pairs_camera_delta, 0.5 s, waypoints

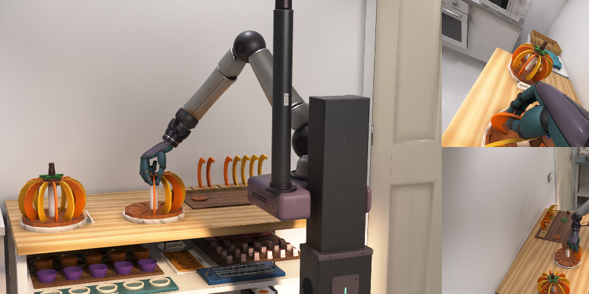R -219 112 2357, 1 100 -3, -99 1 -16, 4, tips 15 36 125, 24 55 125, 6 55 125, -10 41 61, -21 40 56. Base. Camera 637, 0 -99 -17

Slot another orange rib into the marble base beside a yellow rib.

position x=+0 y=+1 z=+0 rotation rx=-0.2 ry=+0.0 rz=+0.0 grip=+6 thumb thumb_x=+0 thumb_y=-1 thumb_z=+0 index index_x=+0 index_y=+4 index_z=+0 middle middle_x=+0 middle_y=+4 middle_z=+0 ring ring_x=+0 ring_y=-1 ring_z=+3 little little_x=+0 little_y=+0 little_z=+2 | base forward=+0 left=+0 turn_left=+0.0
